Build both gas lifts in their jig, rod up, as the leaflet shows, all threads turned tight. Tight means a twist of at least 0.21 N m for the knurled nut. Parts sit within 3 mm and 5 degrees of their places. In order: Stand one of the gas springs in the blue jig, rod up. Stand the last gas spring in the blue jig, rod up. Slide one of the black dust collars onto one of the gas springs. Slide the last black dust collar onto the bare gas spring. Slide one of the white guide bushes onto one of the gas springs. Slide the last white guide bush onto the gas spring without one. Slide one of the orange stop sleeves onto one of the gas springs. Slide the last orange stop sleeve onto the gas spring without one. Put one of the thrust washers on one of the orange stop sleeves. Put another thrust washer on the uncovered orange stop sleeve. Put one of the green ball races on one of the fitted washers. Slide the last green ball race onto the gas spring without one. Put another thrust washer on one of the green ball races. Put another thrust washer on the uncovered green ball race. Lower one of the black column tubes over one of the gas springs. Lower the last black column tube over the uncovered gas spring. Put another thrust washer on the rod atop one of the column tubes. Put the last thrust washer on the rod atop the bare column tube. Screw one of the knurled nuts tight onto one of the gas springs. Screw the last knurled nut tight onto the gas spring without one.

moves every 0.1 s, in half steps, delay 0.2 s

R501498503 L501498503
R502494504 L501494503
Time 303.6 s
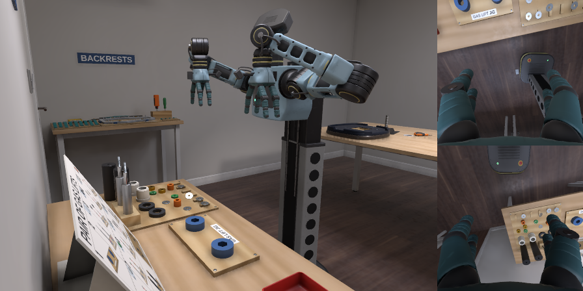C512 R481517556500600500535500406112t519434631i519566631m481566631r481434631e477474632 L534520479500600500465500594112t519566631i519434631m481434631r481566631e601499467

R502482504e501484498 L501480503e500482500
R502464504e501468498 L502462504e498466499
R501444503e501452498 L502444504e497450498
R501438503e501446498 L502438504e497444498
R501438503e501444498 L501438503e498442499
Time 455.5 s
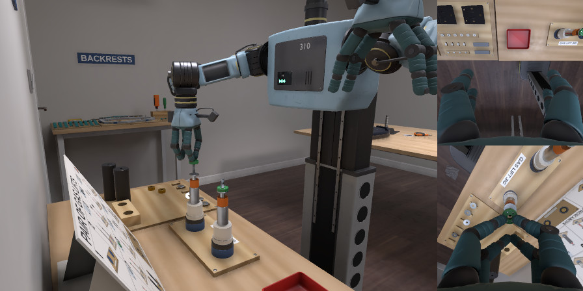C512 R479548446500600500469500405008t519488630i519511630m481506630r481495630e470495522 L562499362500600500448500585112t519566631i519434631m481434631r481566631e630478363

R501514503
R501520503
R501524503
R501526503
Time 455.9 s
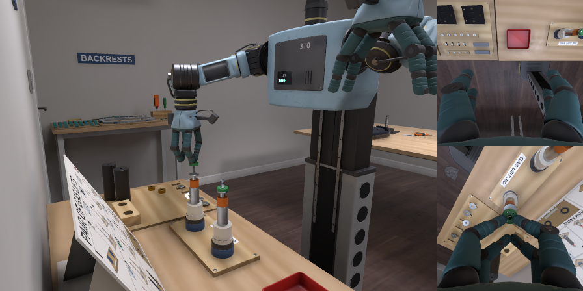C512 R479549446500600500469500405008t519488630i519511630m481506630r481495630e470495522 L562499362500600500448500585112t519566631i519434631m481434631r481566631e630478363

R501526503
R501524503
R501516503
hold
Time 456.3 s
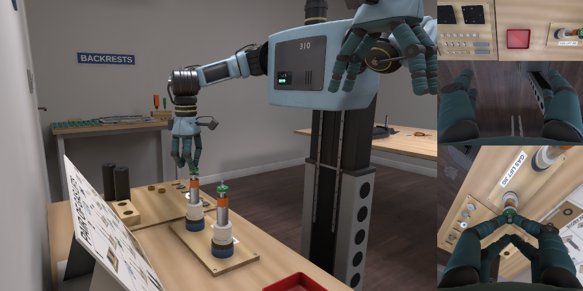C512 R479553446500600500469500405008t519488630i519511630m481506630r481495630e471497522 L562499362500600500448500585112t519566631i519434631m481434631r481566631e630478363

R501504503
hold
hold
hold
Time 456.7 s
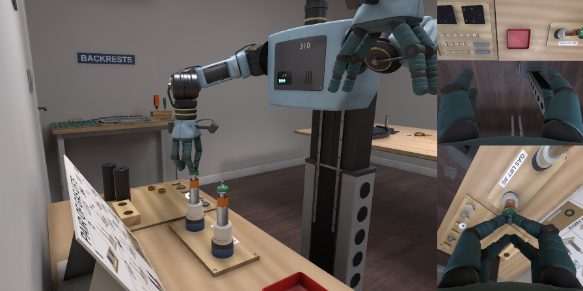C512 R479555446500600500469500405008t519488630i519511630m481506630r481495630e471498522 L562499362500600500448500585112t519566631i519434631m481434631r481566631e630478363

Rt500506498i500489495m500489495r500510495
Rt500495500i500502499m500505499r500495499
Rt500483501i500517501m500522501r500477501
Rt500479501i500523501m500528501r500472501
Rt500483501m500523501
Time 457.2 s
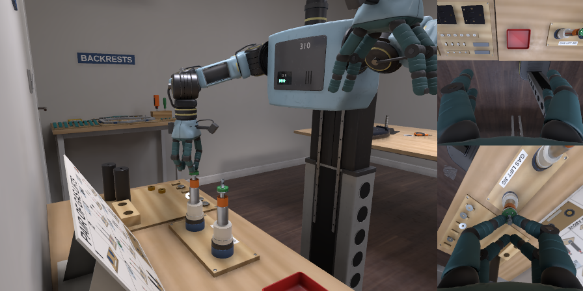C512 R479555446500600500469500405010t519486630i519511630m481508630r481492630e471498522 L562499362500600500448500585112t519566631i519434631m481434631r481566631e630478363

Rt500492500
hold
hold
R500484507
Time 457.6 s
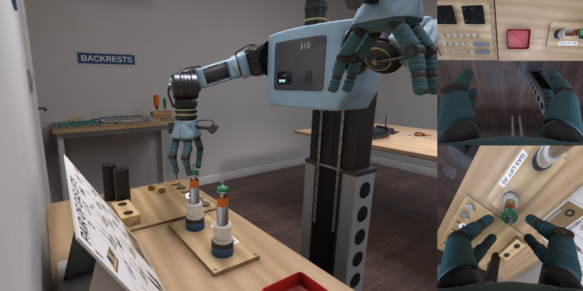C512 R479555446500600500469500405049t519466631i519532631m481532631r481468631e471498522 L562499362500600500448500585112t519566631i519434631m481434631r481566631e630478363

R502458513500496500500
R505444535500488500500
R509450568500478500500
R512486593500470500500
R512538602500468500500
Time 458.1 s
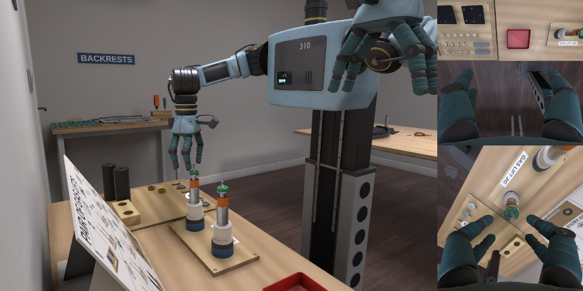C512 R479551448500600500471500404052t519466631i519534631m481534631r481466631e470496524 L562499362500600500448500585112t519566631i519434631m481434631r481566631e630478363

R512584598501470498500e519516590
R511614588501472498500e521518578
R511626581501474498500e526526566
R513628577500474500500e526526557
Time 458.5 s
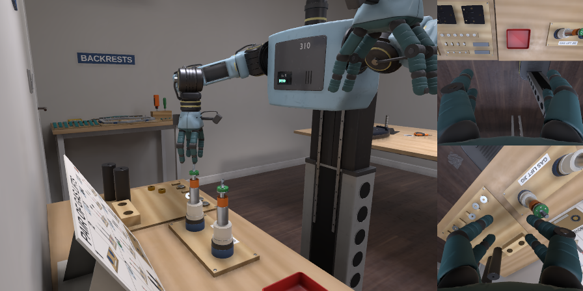C512 R481553462499600500486500401052t519466631i519534631m481534631r481466631e472496538 L562499363500600500448500585112t519566631i519434631m481434631r481566631e630478363

R513630577500474500500
R513628577500476500500
R509618568500478500500
R508602553500484500500
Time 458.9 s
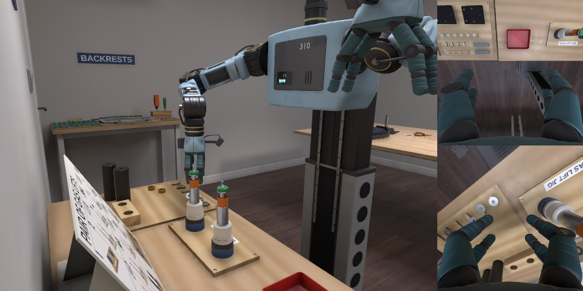C512 R482574474500600500501500400052t519466631i519534631m481534631r481466631e476500548 L562499362500600500448500585112t519566631i519434631m481434631r481566631e630478363

R506576534
R503544518499494502500
hold
hold
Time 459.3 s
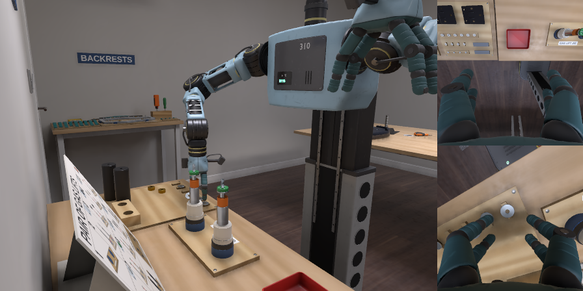C512 R483591483501600500511500401052t519466631i519534631m481534631r481466631e479504552 L562499363500600500448500585112t519566631i519434631m481434631r481566631e630478363

hold
hold
R502508501t500505500i500495500m500495500r500505500
R502516501
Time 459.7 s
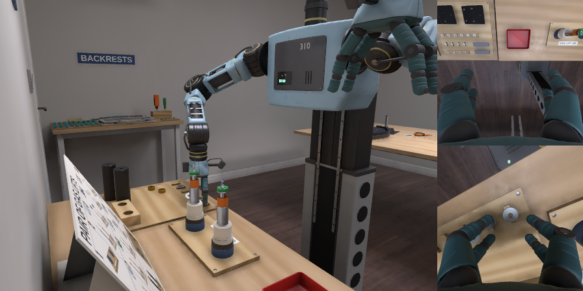C512 R483594484500600500512500401052t519466631i519534631m481534631r481466631e480505553 L562499363500600500448500585112t519566631i519434631m481434631r481566631e630478363

R502520501t500505500i500495500m500495500r500505500
R500516500t500505500i500495500m500495500r500505500
Rt500505500i500495500m500495500r500505500
Rt500505500i500495500m500495500r500505500
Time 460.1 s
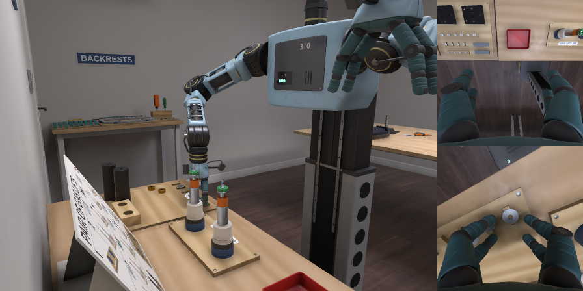C512 R483596484500600500512500401042t519471631i519529631m481529631r481471631e480505552 L562499363500600500448500585112t519566631i519434631m481434631r481566631e630478363

Rt500505500i500495500m500495500r500505500
Rt500505500i500495500m500495500r500505500
Rt500505500i500495500m500495500r500505500
Rt500505500i500495500m500495500r500505500
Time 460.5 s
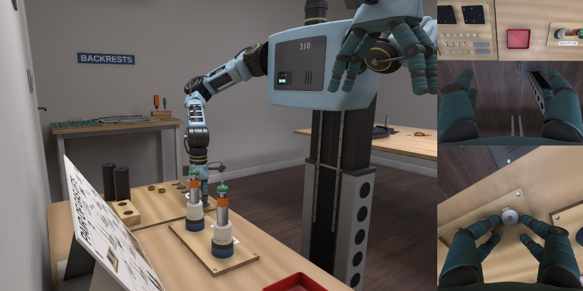C512 R483597484500600500512500401030t519477631i519523631m481524631r481476631e480506552 L562499363500600500448500585112t519566631i519434631m481434631r481566631e630478363

Rt500505500i500495500m500495500r500505500
Rt500505500i500495500m500495500r500505500
Rt500505500i500495500m500495500r500505500
Rt500500499i500501500m500495500r500505500
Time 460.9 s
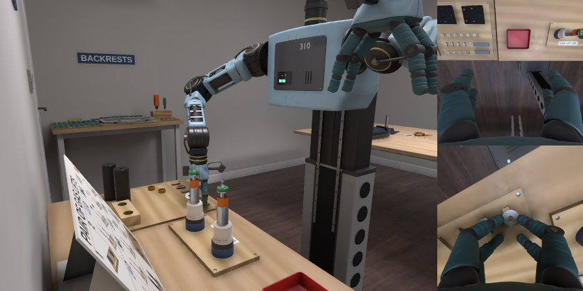C512 R483597484500600500512500401019t519483631i519518631m481518631r481482631e480506552 L562499363500600500448500585112t519566631i519434631m481434631r481566631e630478363

Rt500499500i500501500m500495500r500505500
Rm500495500r500505500
Rm500495500r500505500
Rm500495500r500505500
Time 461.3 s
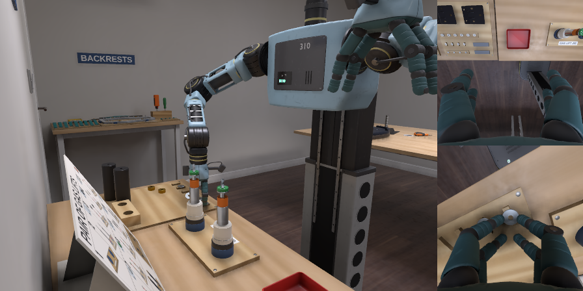C512 R483597484500600500512500401018t519484631i519518631m481513631r481487631e480506552 L562499363500600500448500585112t519566631i519434631m481434631r481566631e630478363

Rm500495500r500505500
Rt500501500i500499500m500497500r500503500
Rt500505498i500493498m500495497r500506497
Rt500507498i500490497m500493496r500507496
Rt500507498i500490497m500493496r500508496
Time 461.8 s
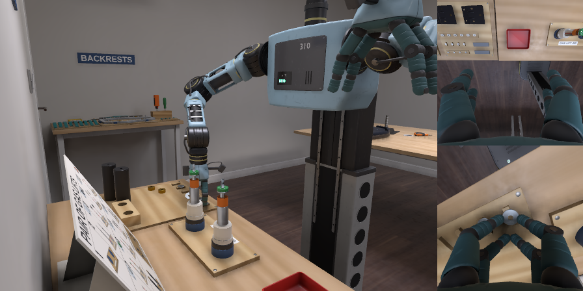C512 R483597484500600500512500401019t519483631i519518631m481507631r481493631e480506552 L562499363500600500448500585112t519566631i519434631m481434631r481566631e630478363

R501500503i500492497m500492496r500508496
R501496503t500505498i500492497m500491496r500509496
R501488503i500491497m500490495r500510495
R501482503t500506498i500490496m500489495r500511495
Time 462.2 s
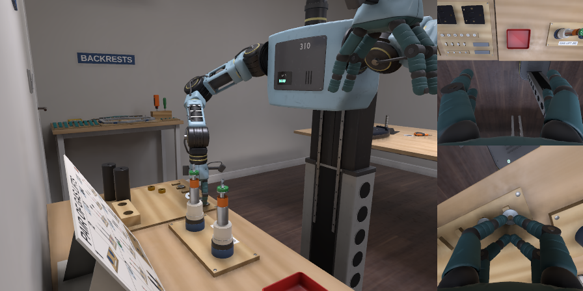C512 R483596484500600500512500401009t519488630i519513630m481506630r481494630e480506552 L562499363500600500448500585112t519566631i519434631m481434631r481566631e630478363

R502478501t500507497i500488495m500487494r500513494
R502482501t500508497i500487495m500486493r500514493
hold
hold
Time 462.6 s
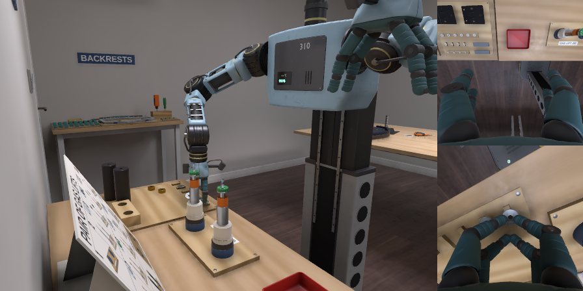C512 R483595484500600500512500401009t519488630i519513630m481506630r481494630e480505552 L562499363500600500448500585112t519566631i519434631m481434631r481566631e630478363

hold
hold
R503476488500504500500
R505450473500506500500
R507418453500510500500e481482473
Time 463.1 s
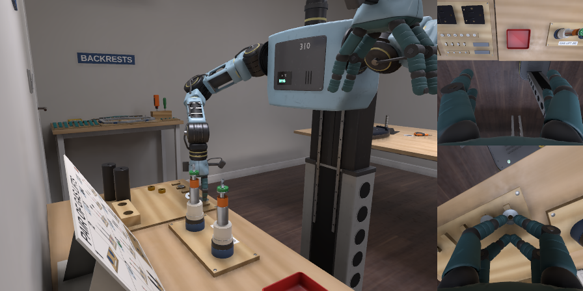C512 R483593484500600500512500401009t519488630i519513630m481506630r481495630e480505553 L562499363500600500448500585112t519566631i519434631m481434631r481566631e630478363

R510398441500512500500
R513382431500512500500
R514378429501512498500
R513374426500514500500
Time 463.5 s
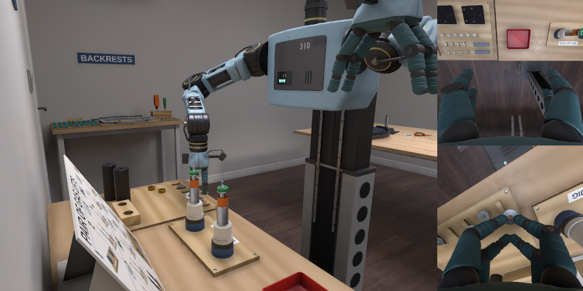C512 R484583478500600500508500400009t519488630i519513630m481506630r481495630e477502550 L562499363500600500448500585112t519566631i519434631m481434631r481566631e630478363

R513374426500514500500
R513378422500516500500
R515384416500516500500e477470410
R517408401500518500500e482476392
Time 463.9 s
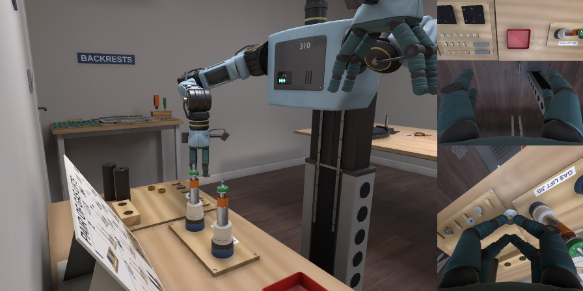C512 R486563466500600500500500400009t519488630i519513630m481506630r481495630e473499541 L562499363500600500448500585112t519566631i519434631m481434631r481566631e630478363

R519434386500520500500e493482375
R521466373500524500500e505494366
R524488365498526499500e519500362
R525506364498526499500
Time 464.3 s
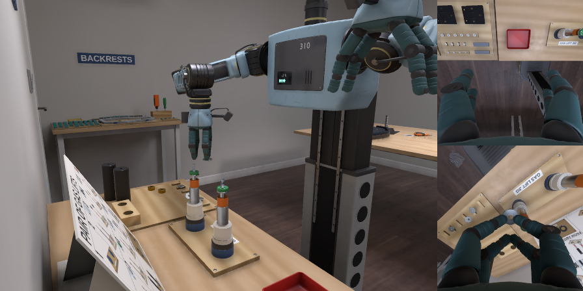C512 R488548451500600500491500400009t519488630i519513630m481506630r481495630e470495525 L562499363500600500448500585112t519566631i519434631m481434631r481566631e630478363

R524514365497526501500
R521516382497522501500
R518514406497518501500
R511508442
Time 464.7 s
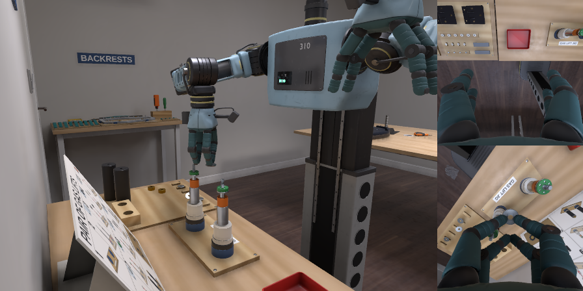C512 R491547429501600501477501403009t519488630i519513630m481506630r481495630e474496503 L562499362500600500448500585112t519566631i519434631m481434631r481566631e630478363

R506504471497506501500
hold
hold
hold
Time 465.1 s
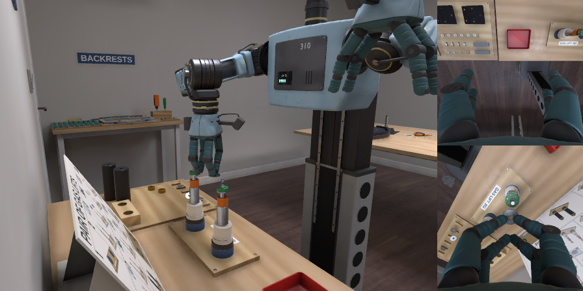C512 R494548416500600501469501405009t519488630i519513630m481506630r481495630e479496492 L562499362500600500448500585112t519566631i519434631m481434631r481566631e630478363

hold
R513500498499500502500
R521500496
R529500494
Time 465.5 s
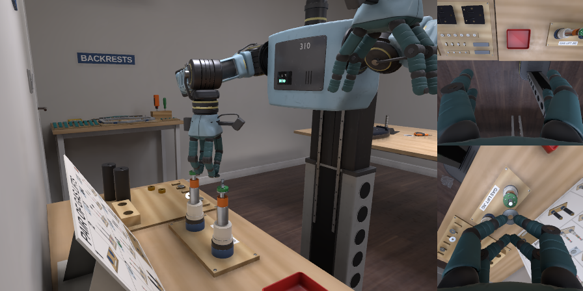C512 R494548416500600500469500405009t519488630i519513630m481506630r481495630e479496491 L562499362500600500448500585112t519566631i519434631m481434631r481566631e630478363

R529500494
R521502496
R513504498
hold
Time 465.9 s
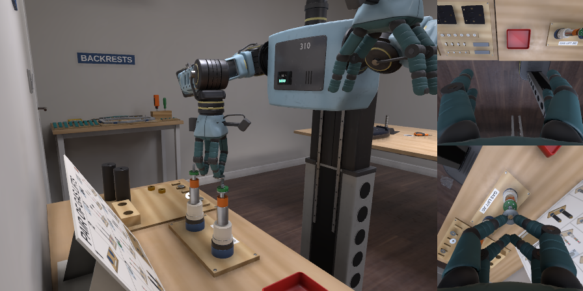C512 R497549415500600500469500405009t519488630i519513630m481506630r481495630e481496490 L562499362500600500448500585112t519566631i519434631m481434631r481566631e630478363

R501504503
R501506503
R501510503
R501514503
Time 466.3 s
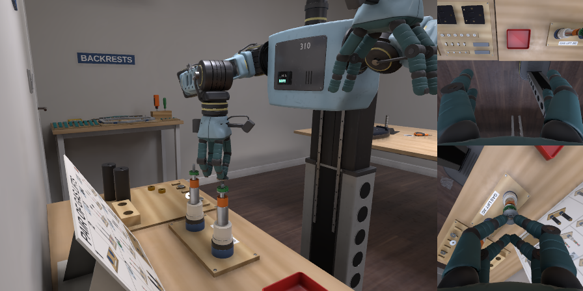C512 R499549414500600500469500405009t519488630i519513630m481506630r481495630e481497489 L562499362500600500448500585112t519566631i519434631m481434631r481566631e630478363

R501520503
R500524504
R500524504
R501518503
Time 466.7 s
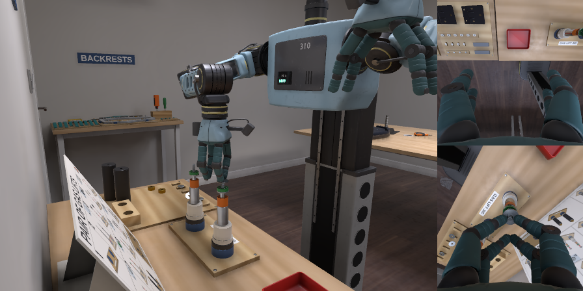C512 R499552414500600500469500405009t519488630i519513630m481506630r481495630e481498489 L562499362500600500448500585112t519566631i519434631m481434631r481566631e630478363

hold
hold
hold
Rt500506497i500489495m500489494r500511494
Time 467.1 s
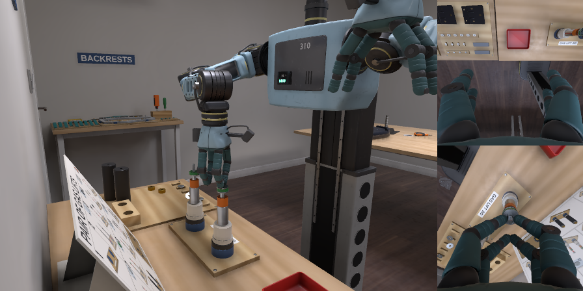C512 R499555414500600500469500405009t519488630i519513630m481506630r481495630e482499489 L562499362500600500448500585112t519566631i519434631m481434631r481566631e630478363

Rt500498499i500498498m500501498r500498498
Rt500489501i500509501m500516501r500484501
Rt500486501i500514501m500520501r500480501
Rt500486502i500516502
Rt500493500i500514501
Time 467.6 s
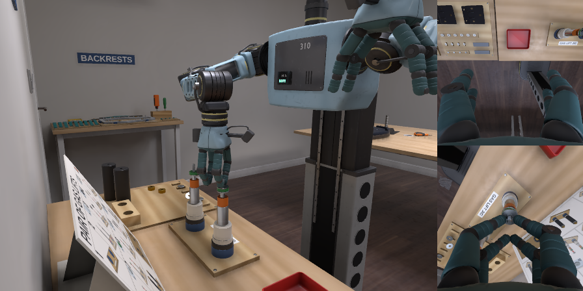C512 R499555414500600500469500405011t519485630i519513629m481509629r481491630e482499489 L562499362500600500448500585112t519566631i519434631m481434631r481566631e630478363

Rt500498500i500511501
Ri500504500r500498500
R500484507i500498500
R498460515500504500500i500496500
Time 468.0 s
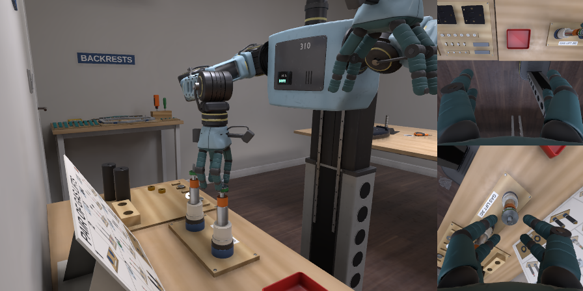C512 R499555414500600500469500405041t519473631i519529631m481526631r481475631e482499489 L562499362500600500448500585112t519566631i519434631m481434631r481566631e630478363

R491444539502512504500e477474523
R480446574504524509500
R471460608508536514500
R464474632509542517500i500499500
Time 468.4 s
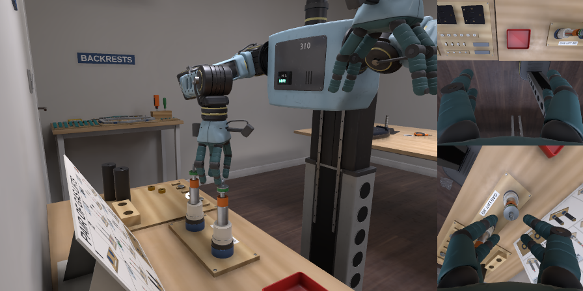C512 R498551416499600500467500406039t519473631i519528631m481526631r481474631e480498491 L562499362500600500448500585112t519566631i519434631m481434631r481566631e630478363

R462486640510546518500
R462492643513546517500e466480596
R463504641516548516500e471472597
R463520638516548516500e478476596
